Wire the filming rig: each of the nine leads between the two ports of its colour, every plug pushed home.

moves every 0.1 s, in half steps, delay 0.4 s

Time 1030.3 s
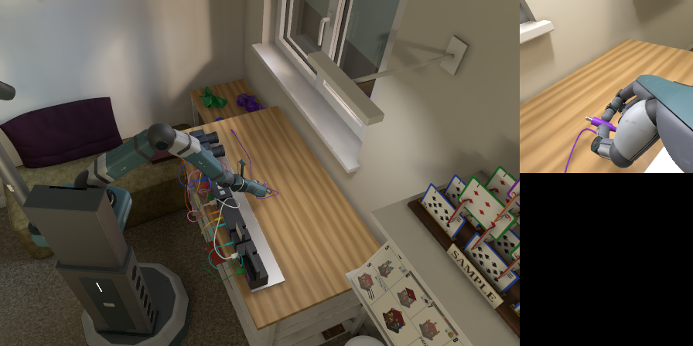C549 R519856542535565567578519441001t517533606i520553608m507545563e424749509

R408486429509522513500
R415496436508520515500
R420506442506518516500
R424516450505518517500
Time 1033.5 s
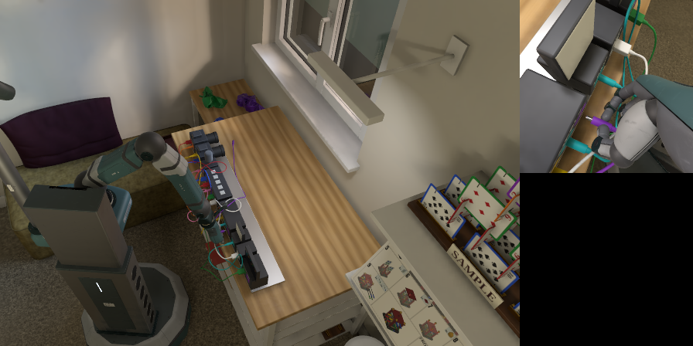C549 R473881497511580559523556420001t517533606i521553608m507545563e420743490

hold
hold
R503498500
R507498502
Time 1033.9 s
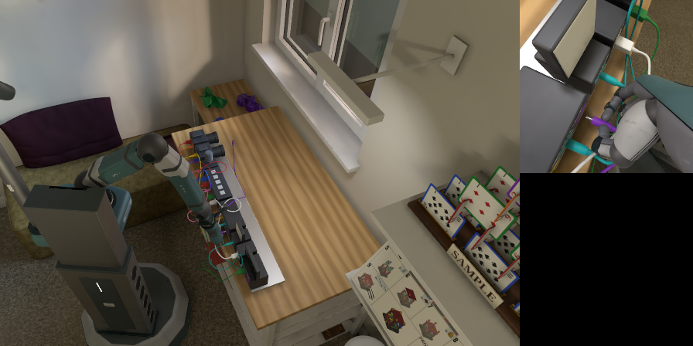C549 R473882497511580559524556420001t517533606i521553608m507545563e422744490

R507500502
R507500502500498500500
R507500502t501502498i500494496
R505500503
R504500502
R504500502
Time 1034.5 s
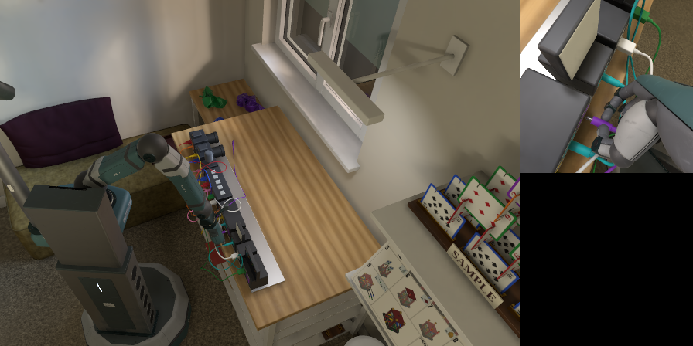C549 R474882497511580559524556420001t517533606i521553608m507545563e422744490

R504500502t500503498i500493495
R506500500t500505497i500492494
R506500500t501506497i501491494
Rt501507496i502489493
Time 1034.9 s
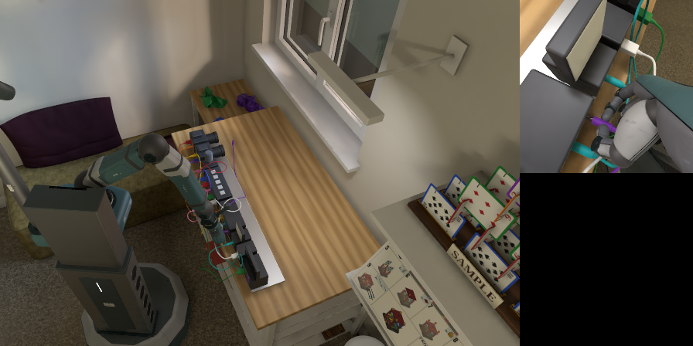C549 R475882498510580559524556420001t518533606i520553608m507545563e422745490

Rt502508495i503488492
Ri503487491
hold
hold
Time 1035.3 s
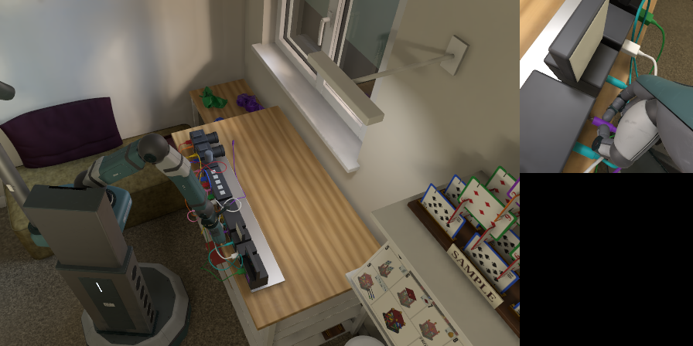C549 R476882498510580559524555420001t517533606i519554608m507545563e423745491

R503500500
hold
R504500499
hold
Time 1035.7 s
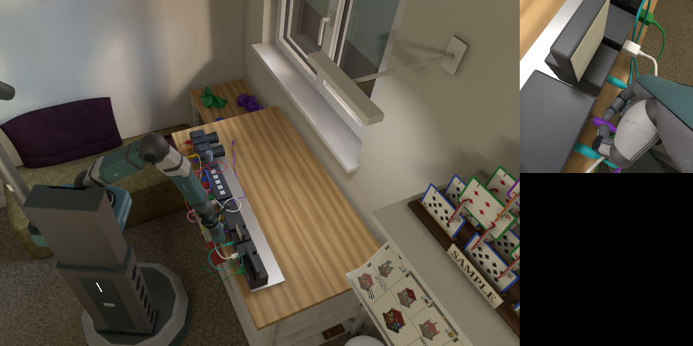C549 R476882498510580559525555420001t517534606i519554608m507545563e423745491

R506500500
hold
R508500501
hold
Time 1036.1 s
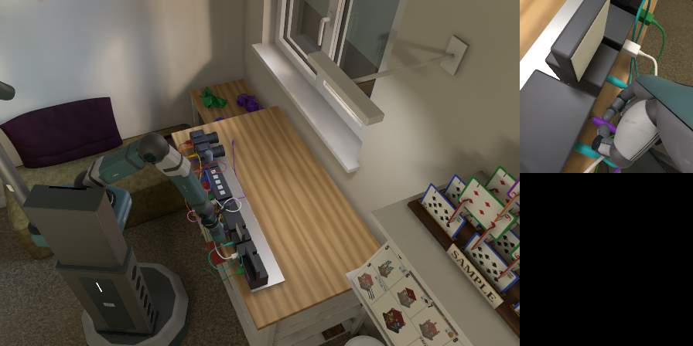C549 R476882498510580559525555421000t517534606i519554608m507545563e422745491

hold
hold
R508502501
hold
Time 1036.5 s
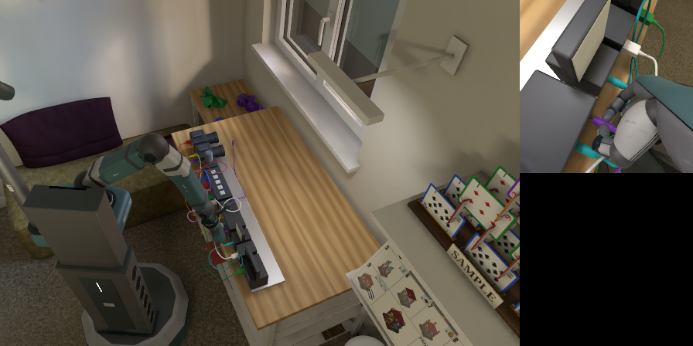C549 R476882498510580559524556421000t517534606i519554608m507545563e422745491

R511502501
R511502501500498500500
R511502501
R513500502
R513500502
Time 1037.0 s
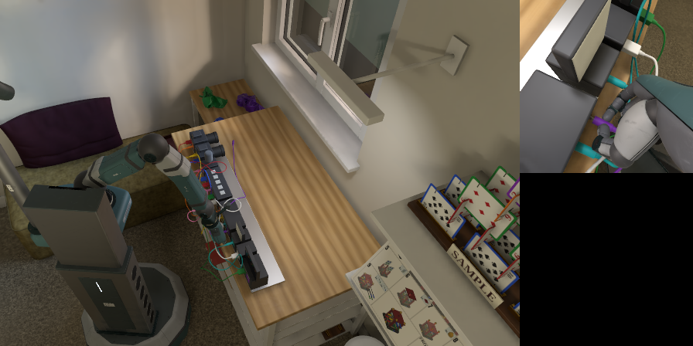C549 R476882498510580559524556421000t517534606i519554608m507545563e423745491

R513502502
R514502501
R514500501
R515500502
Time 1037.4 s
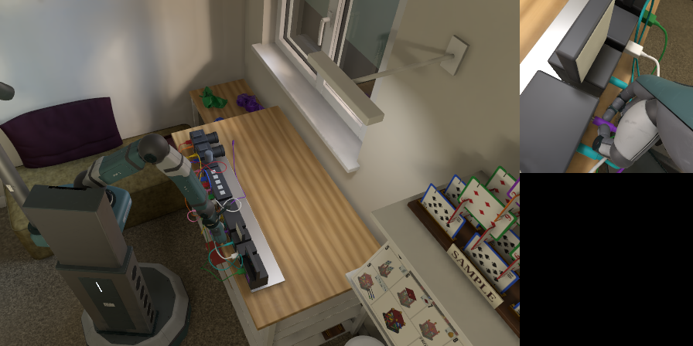C549 R476882498510580559525555421000t517534606i519554608m507545563e423745491

hold
hold
hold
hold
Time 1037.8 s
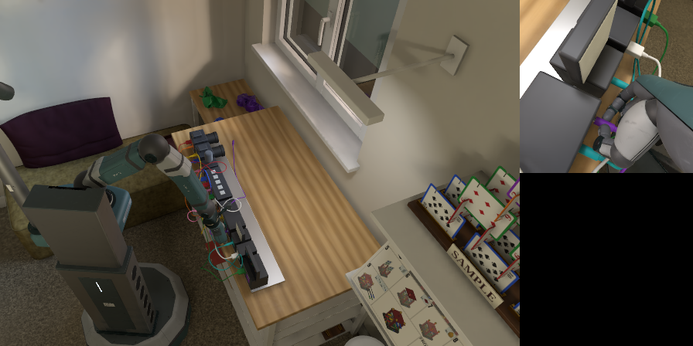C549 R477882499510580559525555421000t516534606i519554608m507545563e423746491

Rt504513492i504483486
Rt504517490i505480483
Rt504517489
hold
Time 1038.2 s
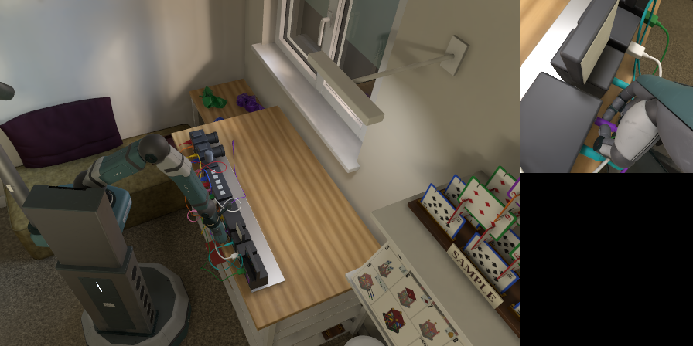C549 R477882499510580559525555421000t516534606i519554608m507545563e423746491

R510502502
R511502501
R511500501
R513500502
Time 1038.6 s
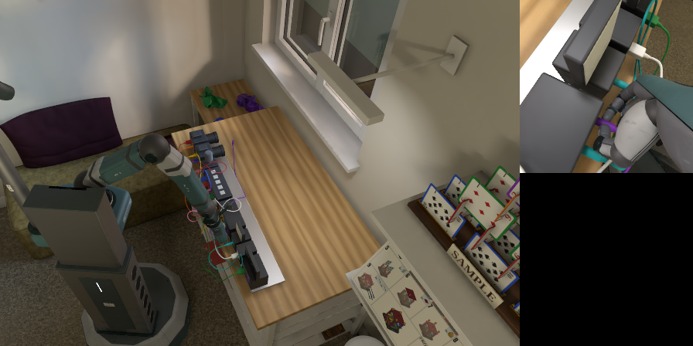C549 R478882499510580559525555421000t516534606i519554608m507545563e423746491

hold
R514502501
R515502502
R515500502500498500500t504518488i504480485
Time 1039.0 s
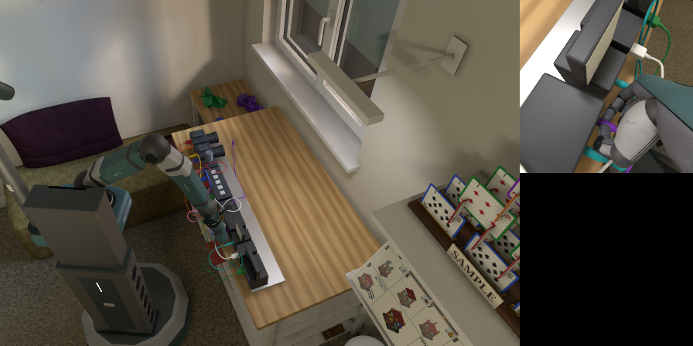C549 R478882499510580559525555421000t516534606i519554608m507545563e423746491

hold
R515502502500500500500
hold
hold
R514502501t502510495i502489493
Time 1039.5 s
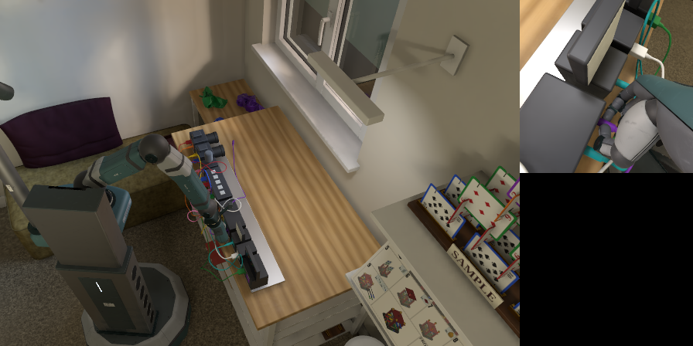C549 R478882499509580559526555421000t516535606i519554608m507545563e424746491

Rt500500499i500499500
R510502499t500498500i500502500
R504502499t501495501i500504500
R500500497t501489500i499514499m500499503
R496496495501502502500t502488500i498517499m500499506
R494486490t502494500i498519499
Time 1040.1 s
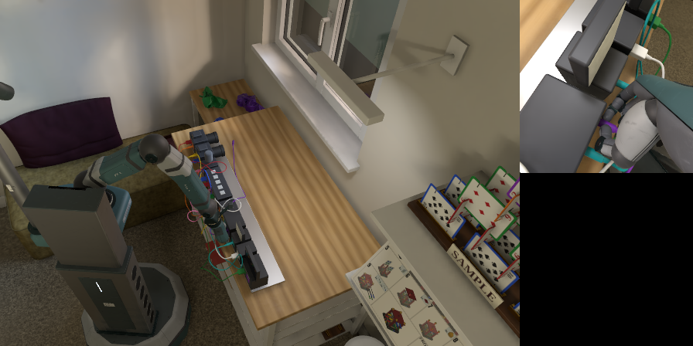C549 R478882499509580559526555421000t514535606i519554609m507545563e423746491

R491474478500504500500t502502500i497518500m500500506
R488458471500506500500i497517500m500500506
R484446469500506500500i498517501
R471434485500502500500i499503501
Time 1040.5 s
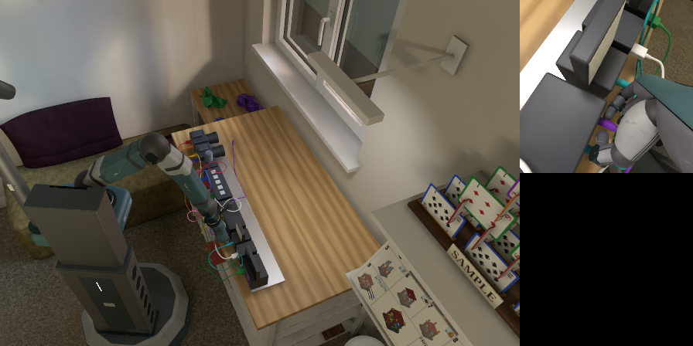C549 R478882499509580559525555421013t515523606i519559606m507544567e423746491

R463418498497498497500i500493502m500500501
R467406508498488494500i501491501m500500501
R479402521495478491500i501493500
R495414549492468488500
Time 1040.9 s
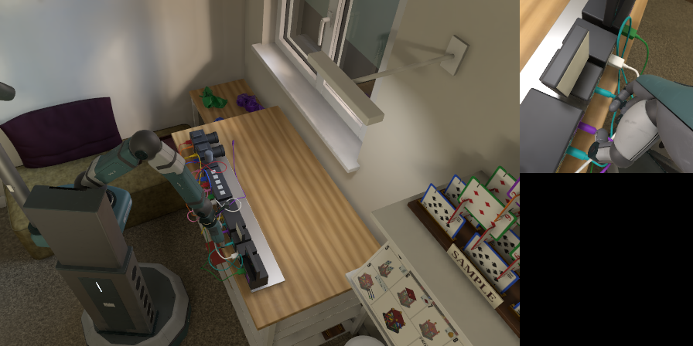C549 R474872493512580559522555420019t517527606i516577606m506543573e417739489

R508434573492460485500
R521456593491452484500
R527472607490448482500
R530478612490446480500
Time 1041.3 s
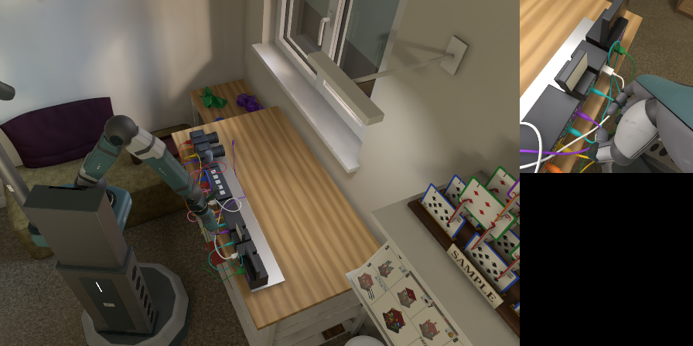C549 R468852496511581557534551421014t517527606i517568608m506543574e400725490

R528480614490448480500
R528478614490448477500
R528478617489448475500
R528480617489450475500
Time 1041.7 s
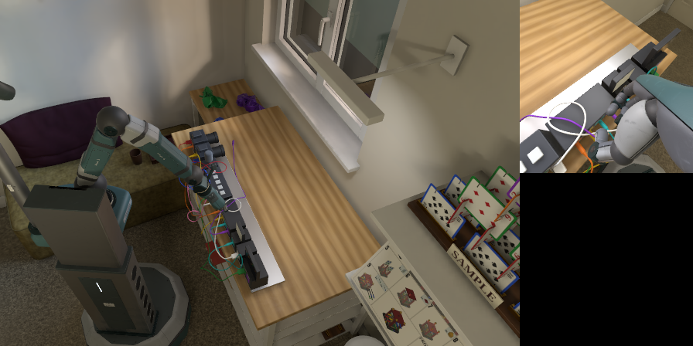C549 R473843515501585553567540437014t517527606i517567607m506543574e393722496

R527480615490454477500
R524480609493462480500
R522482598497470484500
R517488573498480489500
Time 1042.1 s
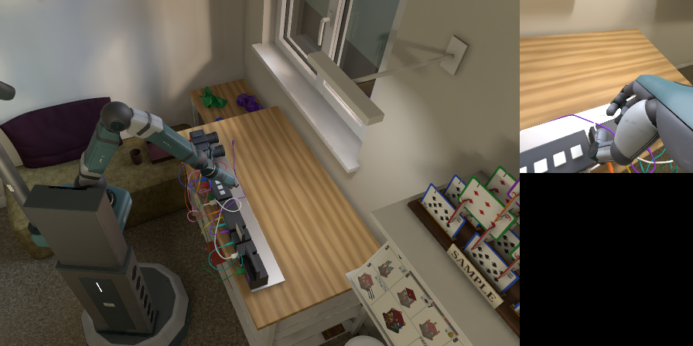C549 R479839538496589545591522466014t517527606i517567607m506543574e394723503

R511492549499488493500
R504496526500494497500
hold
hold
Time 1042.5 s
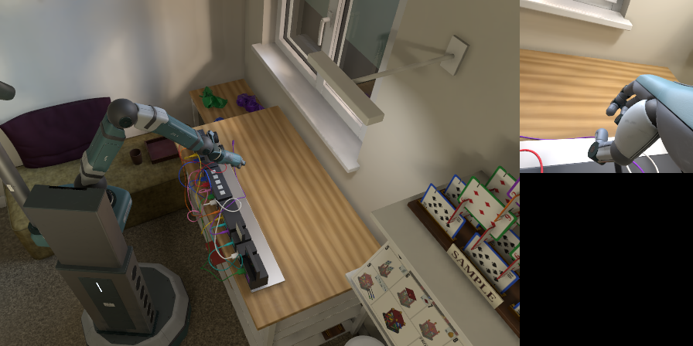C549 R483835557496592539599509489014t517527606i517567607m506543574e397726511

hold
B503500501
B513500504
R500500503 B528500508
B541500512
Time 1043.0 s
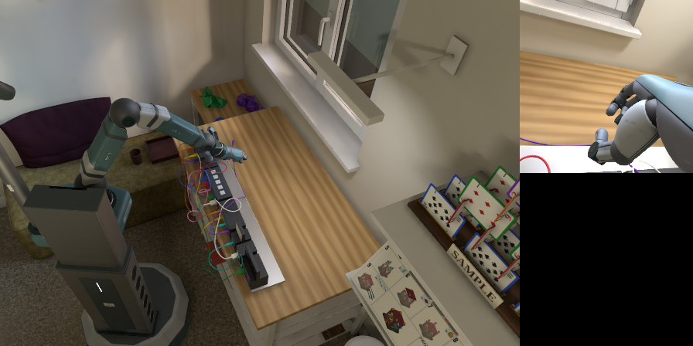C549 R485834564497592538600506495014t517527606i517567607m506543574e398727513

B551501515
B558501517
B560501517
B558501516
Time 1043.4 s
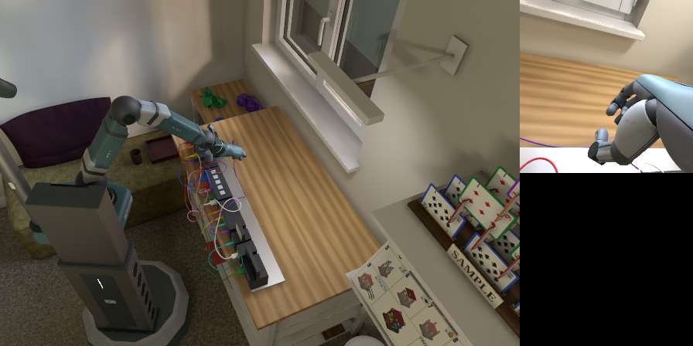C549 R484834567496592539600506495014t517527606i517567607m506543574e398727519

B553501515
B544501512
B533500509
B519500504
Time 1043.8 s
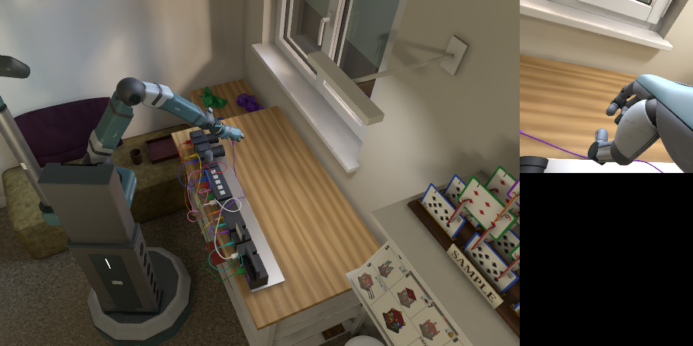C549 R480834601494592538600506500014t517527606i517567607m506543574e396727545

hold
hold
hold
hold
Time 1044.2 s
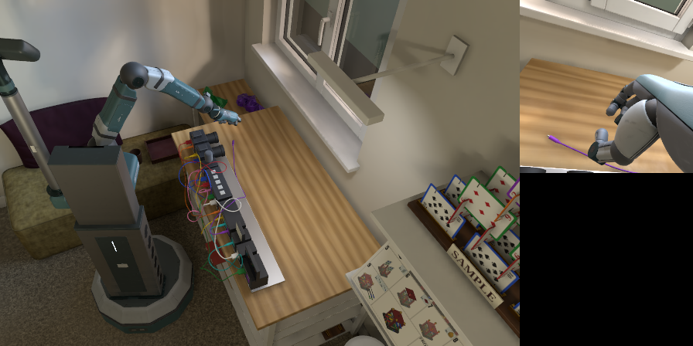C549 R476834626493592538600506504014t517527606i517567607m506543574e394727566

hold
hold
hold
hold
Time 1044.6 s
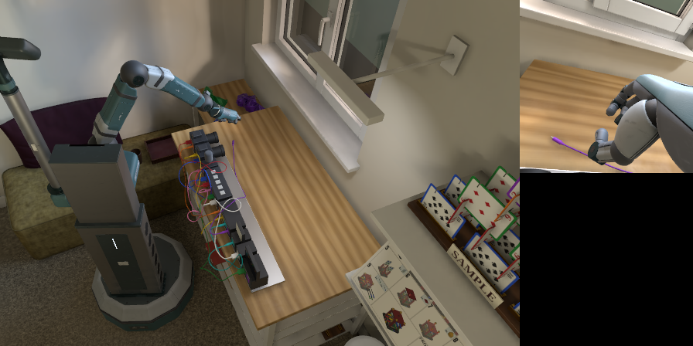C549 R475834627493592538600506505014t517527606i517567607m506543574e394727568

R501516504
R504534510500498500500
R504562520
R504586526500496500500
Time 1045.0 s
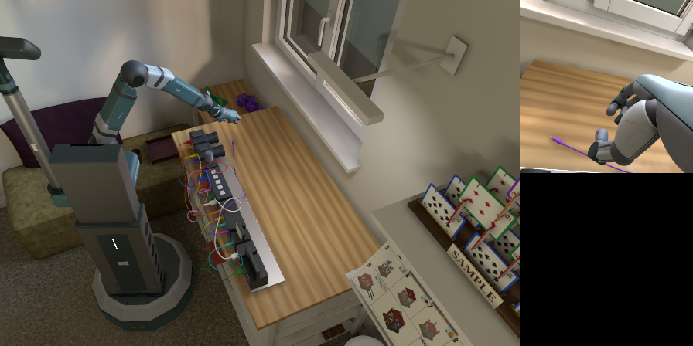C549 R475834627493592538600506505014t517527606i517567607m506543574e394727568

R505604530500496500500
R506608532500496500500
R506608532500496500500
R505602530502496499500
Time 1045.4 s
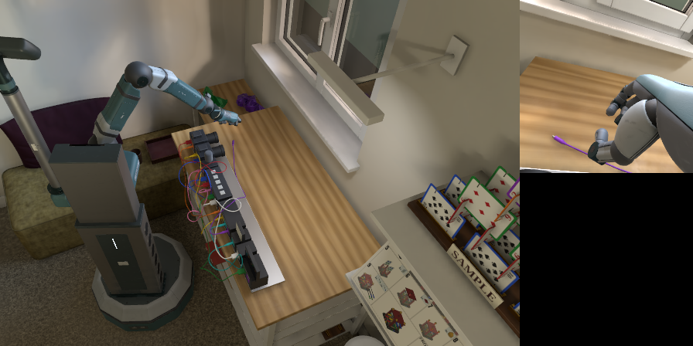C549 R476839628493592538600506505014t517527606i517567607m506543574e398731571

R505594527502496499500
R504580523
R503558516500498500500
R502536511
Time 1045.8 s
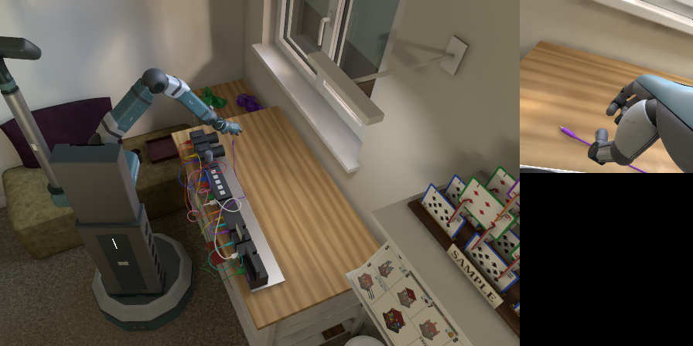C549 R477864636491592537599506509014t517527606i517567607m506543574e409745580

R501516504
hold
R500500500
hold
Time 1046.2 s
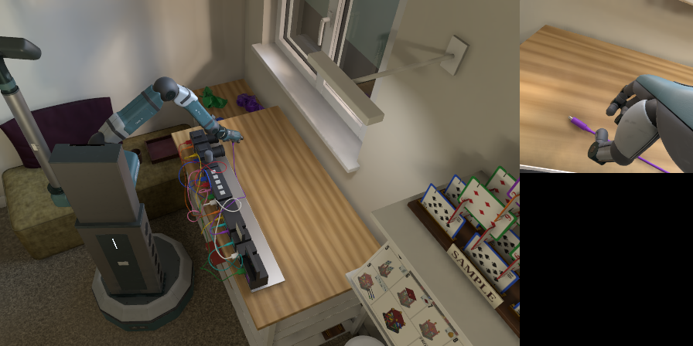C549 R478881641490592537599506511014t517527606i517567607m506543574e416759587

hold
R501506510500498500500
R502516520500496500500
R502526533500496500500
R503532537500496500500
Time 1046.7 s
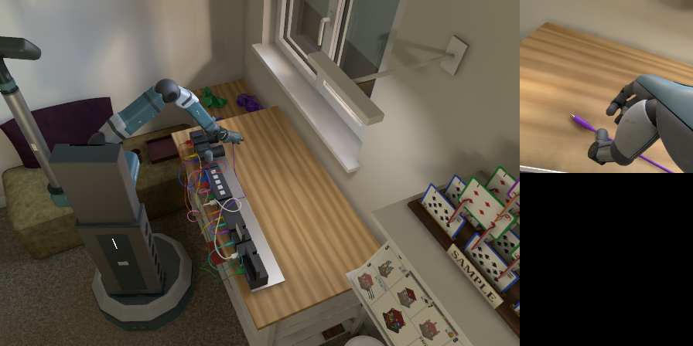C549 R478884642490592538599506512014t517527606i517567607m506543574e417761588

R503532527502496499500
R501530513
R501522504
R500516500500500500500
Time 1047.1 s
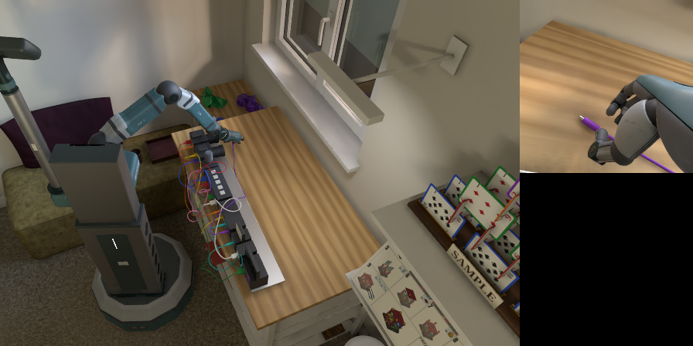C549 R479888647489592537599506514014t517527606i517567607m506543574e417764590

R500508500
hold
hold
Rt500502500i500495500
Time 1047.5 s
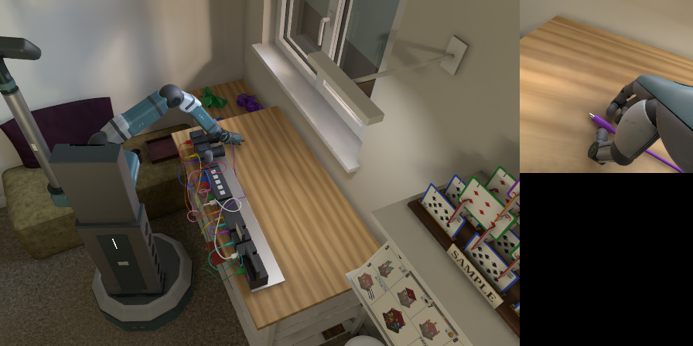C549 R479894650489592537599506515014t517527606i517567607m506543574e418771593

hold
hold
Rt501503500i501495500
Ri501495500
Rt501503500
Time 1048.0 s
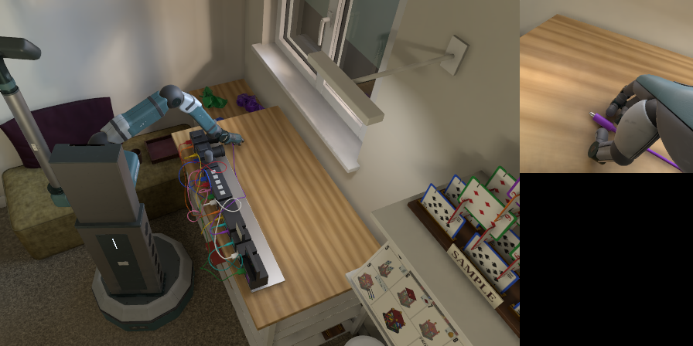C549 R479894650489592537599506515012t517528606i517565608m506543574e419772593

Rt500503500i500495500
Rt500503500i500495500
Rt499503500i500495500
Rt500504500i500499500
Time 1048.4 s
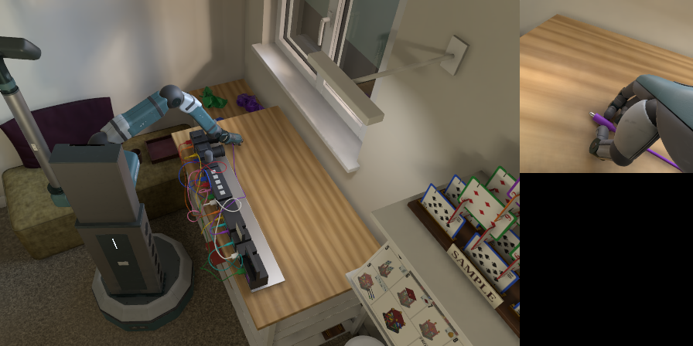C549 R479894650489592537599506515006t518531607i519559608m507543574e419772593

Rt500501499i500499499
Rt501502497i501497497m500500497
Ri501496497
Rt500504498i501495498m500500497
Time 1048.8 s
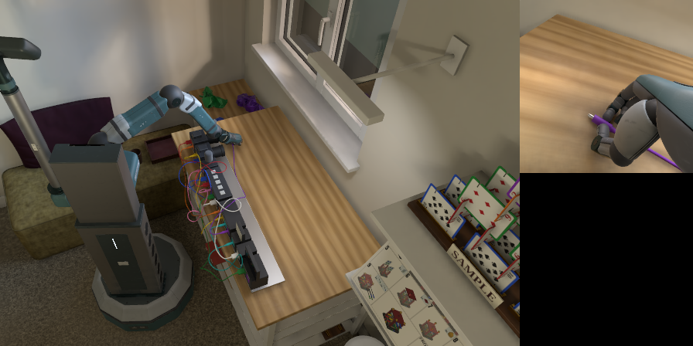C549 R479894650489592537599506515001t518534607i519555608m507543574e418772593

Rm500500497
Rt500503499m500500497
Rt500501500i500497499m500500497
Rm500500497
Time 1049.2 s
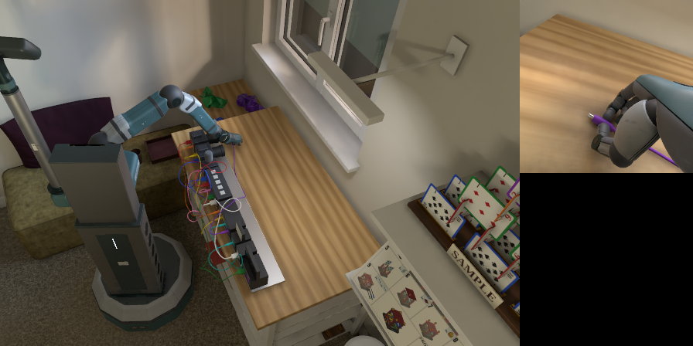C549 R479894650489592537599506515000t518534606i519555608m507544572e419772593

R500502500502500496500
R500504500505500493500
R499504498506500492500
R499506498508500491500m500500501
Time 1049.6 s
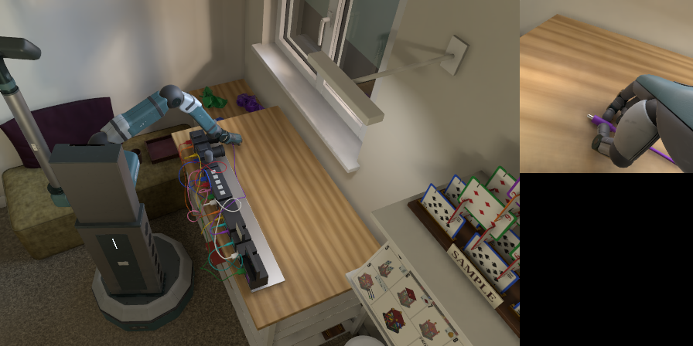C549 R479894650489592537599506515000t518534606i519555608m507544568e419772593

R500506500506500492500
R500506500505500496500
hold
hold
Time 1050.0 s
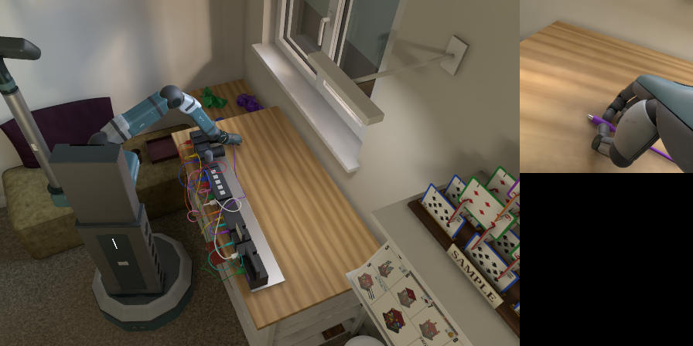C549 R479894650493591541599500516000t518534606i519555608m507544567e419772593

hold
hold
R486506512503500500500
R497506503497502505500
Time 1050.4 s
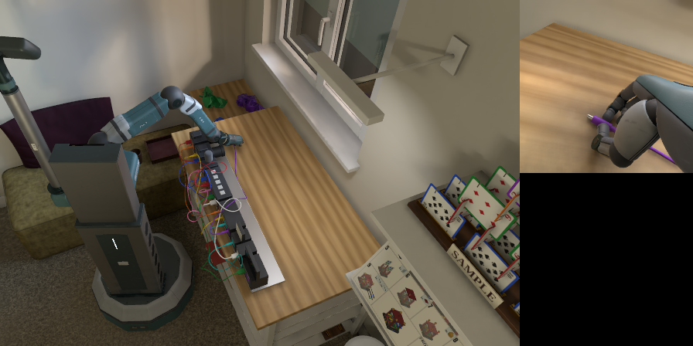C549 R481894648495591541599498515000t518534606i519555608m507544568e420773592

R506504498495502510500
R506504498494502508500
R505504496495502507500
R505504496
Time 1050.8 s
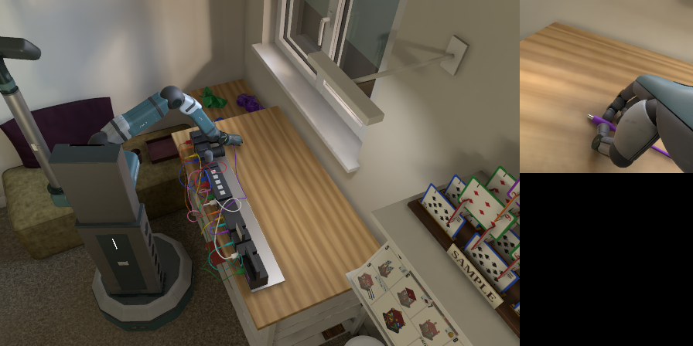C549 R480894649494591540599500515000t518534606i519555608m507544568e419773593

R503504497498500501500
R502504499498500501500
hold
hold
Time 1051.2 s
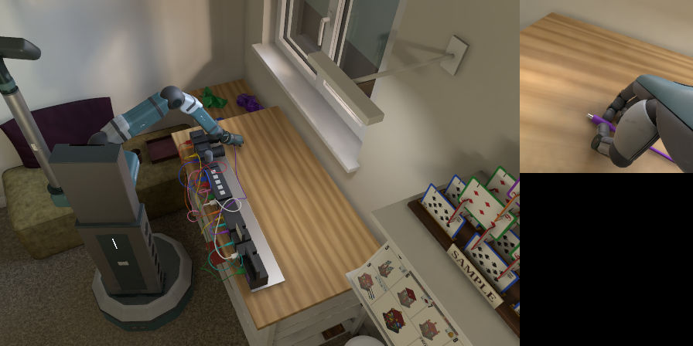C549 R481894648489592537599506514000t518534606i519555608m507544568e419772592

Rt499503498m500500501
Rt499507497i501494496
Rt500511495i502490494m500501499
Rt500512494i502489493m500500497
Ri503488493
